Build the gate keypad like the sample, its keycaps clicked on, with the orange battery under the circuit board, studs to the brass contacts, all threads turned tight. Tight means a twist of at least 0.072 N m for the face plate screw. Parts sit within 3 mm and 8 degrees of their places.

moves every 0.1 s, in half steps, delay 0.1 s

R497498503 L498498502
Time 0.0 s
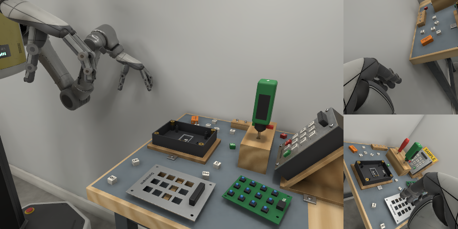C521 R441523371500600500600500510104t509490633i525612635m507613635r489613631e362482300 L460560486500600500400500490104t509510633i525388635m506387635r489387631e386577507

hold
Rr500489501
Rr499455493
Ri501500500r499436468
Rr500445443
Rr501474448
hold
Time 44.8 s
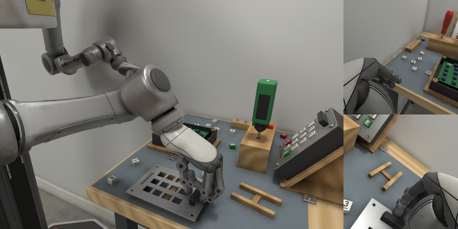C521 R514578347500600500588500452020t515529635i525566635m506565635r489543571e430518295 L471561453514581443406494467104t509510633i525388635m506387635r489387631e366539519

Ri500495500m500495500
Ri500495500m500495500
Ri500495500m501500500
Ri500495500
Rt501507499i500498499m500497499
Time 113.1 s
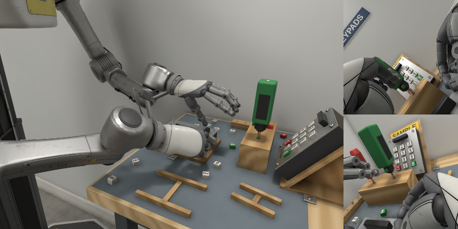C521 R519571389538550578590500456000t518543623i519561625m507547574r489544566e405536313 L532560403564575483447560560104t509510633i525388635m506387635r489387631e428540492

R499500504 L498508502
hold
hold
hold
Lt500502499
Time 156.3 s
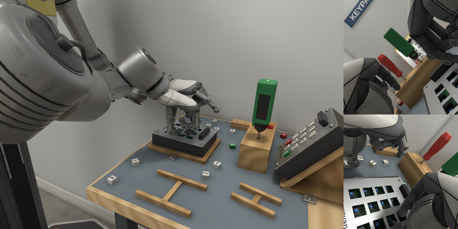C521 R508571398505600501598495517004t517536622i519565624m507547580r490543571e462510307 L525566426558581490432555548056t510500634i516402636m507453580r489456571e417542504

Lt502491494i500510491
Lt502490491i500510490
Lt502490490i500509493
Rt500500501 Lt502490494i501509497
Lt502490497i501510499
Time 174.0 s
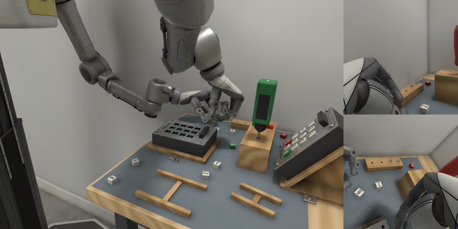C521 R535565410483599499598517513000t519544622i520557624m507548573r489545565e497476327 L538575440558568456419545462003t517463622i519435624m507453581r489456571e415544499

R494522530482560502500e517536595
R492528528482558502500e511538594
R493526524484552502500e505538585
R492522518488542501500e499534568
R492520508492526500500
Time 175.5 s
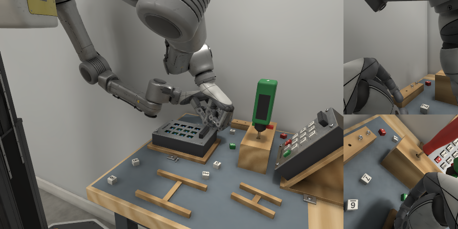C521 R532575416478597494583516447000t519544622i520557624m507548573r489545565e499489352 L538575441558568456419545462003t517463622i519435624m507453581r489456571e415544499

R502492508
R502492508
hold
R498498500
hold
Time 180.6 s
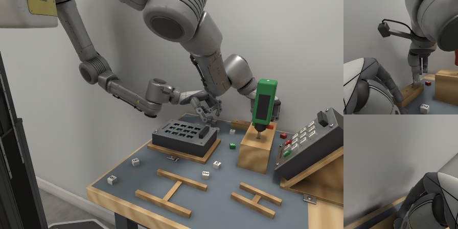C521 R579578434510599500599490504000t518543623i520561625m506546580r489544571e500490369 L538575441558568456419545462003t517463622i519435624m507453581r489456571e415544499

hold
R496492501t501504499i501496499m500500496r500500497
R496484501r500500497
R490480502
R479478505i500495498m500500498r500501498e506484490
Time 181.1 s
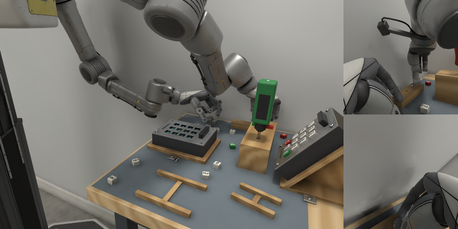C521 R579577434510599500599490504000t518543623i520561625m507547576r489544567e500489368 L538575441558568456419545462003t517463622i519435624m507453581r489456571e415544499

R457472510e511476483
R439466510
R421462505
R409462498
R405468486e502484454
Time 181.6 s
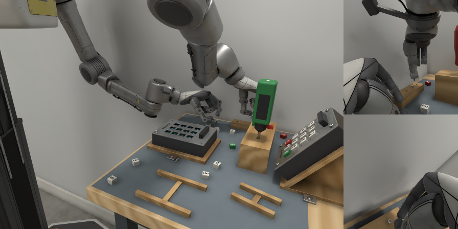C521 R564568436511599501599489504000t518543623i519561625m507547574r489545565e502483357 L538575441558568456419545462003t517463622i519435624m507453581r489456571e415544499

R403474478e500484455
R403480470e495490452
R406484464e491498451
R410490452e488500447
R418498444e485502444
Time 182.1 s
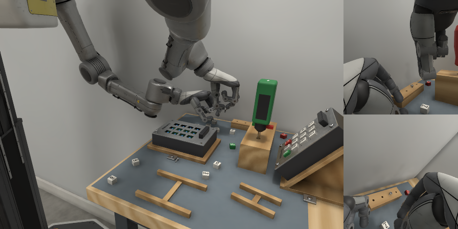C521 R541562430511599501599488504000t518543623i519561625m507547574r489545565e502481346 L538575441558568456419545462003t517463622i519435624m507453581r489456571e415544499

R441510437e483504442
R469520433e482504445
R499522449e485502460
R513518468e491500479
R513510487e498496492
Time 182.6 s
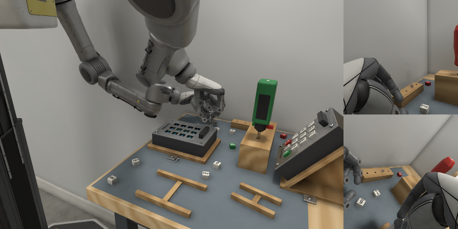C521 R529565414511599501599489504000t518543623i519561625m507547574r489545565e497481332 L538575440558568456419545462003t517463622i519435624m507453581r489456571e415544499

R503502497
hold
hold
R497500497508500498500
R499502494516500498500
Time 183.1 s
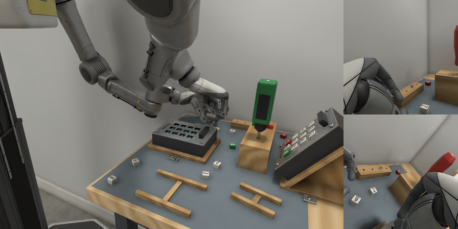C521 R531566412510599500599490504000t518543623i519561625m507547574r489545565e497481330 L538575440558568456419545462003t517463622i519435624m507453581r489456571e415544499

R499504494520500498500
R499504494522500497500
R499506494524500497500
R497508495526500496500
R497506497
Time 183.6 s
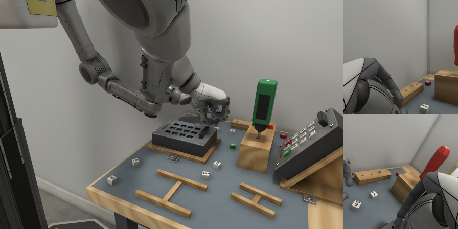C521 R531568411512598518599487502000t518543623i519560625m507547574r489545565e491485322 L538575440558568456419545462003t517463622i519435624m507453581r489456571e415544499

R496504499506500499500
Re503498503
hold
hold
hold
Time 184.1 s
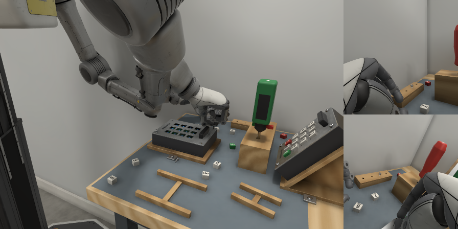C521 R531569411513596525599486501000t518543623i519560625m507547574r489545565e489487319 L538575440558568456419545462003t517463622i519435624m507453581r489456571e415544499

R497500497
R499500494
R499502496
R498504498
R498508498
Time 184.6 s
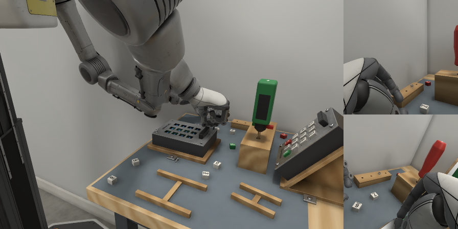C521 R531569410513596525599486501000t518543623i519560625m507547574r489545565e488487318 L538575440558568456419545462003t517463622i519435624m507453581r489456571e415544499

R498510498
hold
hold
R498506500
R498502500
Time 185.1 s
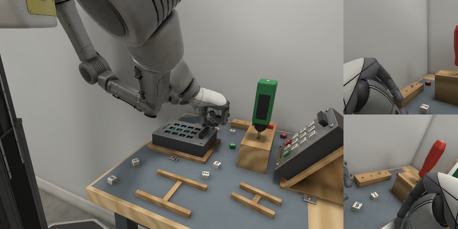C521 R531569410513596525599486500000t519544622i519561624m507547574r489545565e488487319 L538575441558568456419545462003t517463622i519435624m507453581r489456571e415544499

R498500500
R498496500
R496496501
R494496499
hold
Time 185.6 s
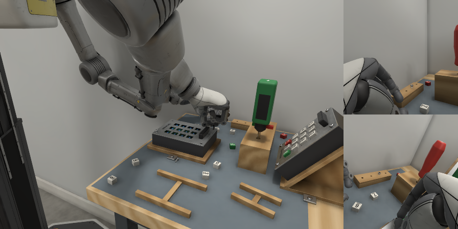C521 R531569410513596525599486500000t518544623i519561624m507547574r489545565e488487318 L538575440558568456419545462003t517463622i519435624m507453581r489456571e415544499

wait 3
R497498503
hold
hold
R498498502
hold
hold
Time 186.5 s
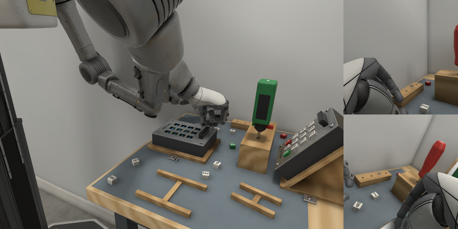C521 R531569411513596525599486501000t518544623i519561624m507547574r489545565e488487318 L538575440558568456419545462003t517463622i519435624m507453581r489456571e415544499

hold
R496498499
R496500499
R498502500
R498504502
R498504500
R498504500
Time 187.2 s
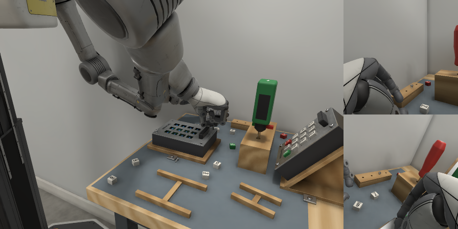C521 R531569411513596525599486501000t519544622i519561624m507547574r489545565e488488318 L538575440558568456419545462003t517463622i519435624m507453581r489456571e415544499

hold
hold
hold
R498500498
hold
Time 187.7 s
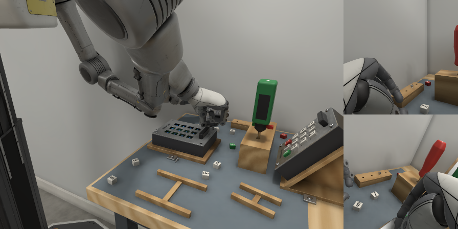C521 R531569411513596525599486500000t519544622i519561624m507547574r489545565e488488318 L538575440558568456419545462003t517463622i519435624m507453581r489456571e415544499

hold
hold
hold
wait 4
R498500502
hold
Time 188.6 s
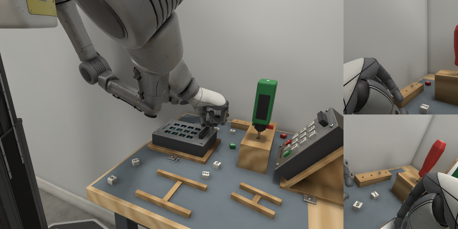C521 R531569410513596525599486500000t519544622i519561624m507547574r489545565e488488318 L538575440558568456419545462003t517463622i519435624m507453581r489456571e415544499

R498500502
hold
R498500502
hold
R498498502
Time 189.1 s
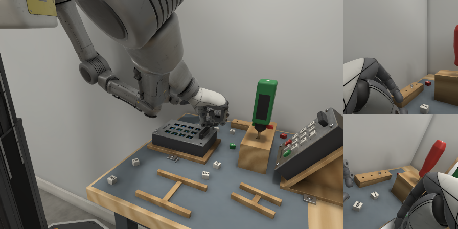C521 R531569411513596525599486500000t519544622i519561624m507547574r489545565e488488318 L538575440558568456419545462003t517463622i519435624m507453581r489456571e415544499

R498498500
hold
hold
R496498501
hold
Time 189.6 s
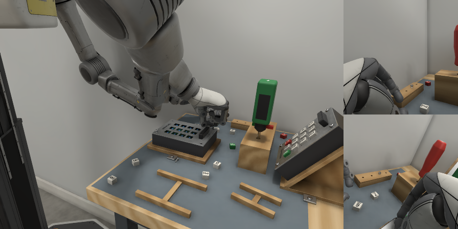C521 R531569411513596525599486501000t518544623i519560624m507547574r489545565e488488318 L538575440558568456419545462003t517463622i519435624m507453581r489456571e415544499

hold
R498496500
R498494500
hold
R498498498
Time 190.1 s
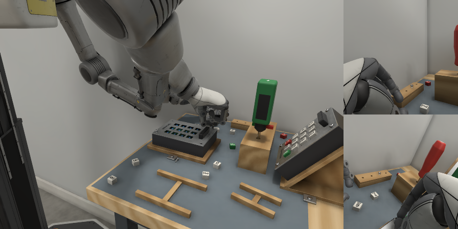C521 R531569410513596525599486501000t518544623i519560624m507547574r489545565e488487318 L538575440558568456419545462003t517463622i519435624m507453581r489456571e415544499

hold
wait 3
R496500501t500503499
R496502501
R498502500e503498505
R498502502e505496505
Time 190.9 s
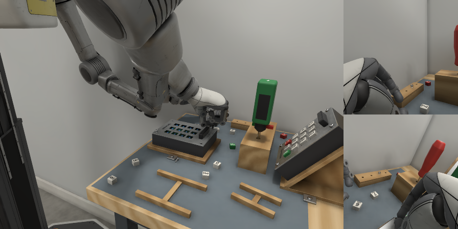C521 R530569410513596525599486501000t519544623i519561625m507547574r489545565e488488318 L538575440558568456419545462003t517463622i519435624m507453581r489456571e415544499

hold
R498502502t499503499
R498500502t499503499
R498502502t499503499
Rt499503499
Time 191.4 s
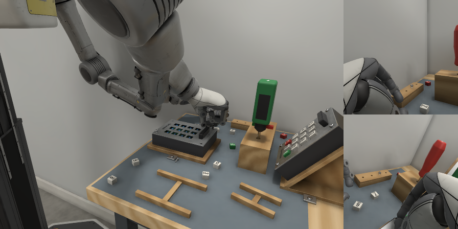C521 R531569411513596525599486500000t518544623i519560624m507547574r489545565e488487319 L538575440558568456419545462003t517463622i519435624m507453581r489456571e415544499

R496504501t499503499
Rt499503499i501496498
Rt499503499
Rt500503498
R498502500t499503498
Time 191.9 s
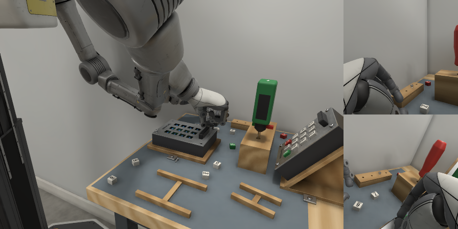C521 R531569411514596525599486500000t518544623i519561624m507547574r489545565e488487319 L538575440558568456419545462003t517463622i519435624m507453581r489456571e415544499

R498500500t499503499
R496498501t499503499
R496496501t499503499
R498494500t499503499
R500494498t499504499
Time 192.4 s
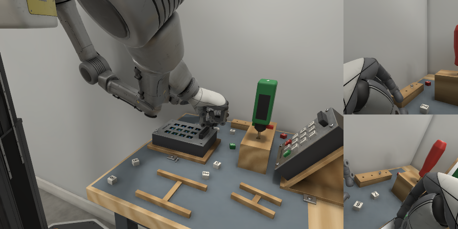C521 R531569411513596525599486500000t518543622i519560624m507547574r489545565e488487319 L538575440558568456419545462003t517463622i519435624m507453581r489456571e415544499

R500496498t499504499
R500498500t499504499
Rt499504498
hold
hold
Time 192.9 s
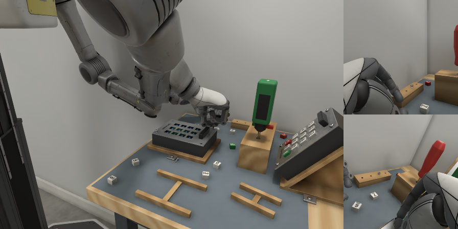C521 R531569410513596525599486501000t518543623i519560624m507547574r489545565e488487318 L538575440558568456419545462003t517463622i519435624m507453581r489456571e415544499

R496498499
R496500499
hold
R498502498
R498504500
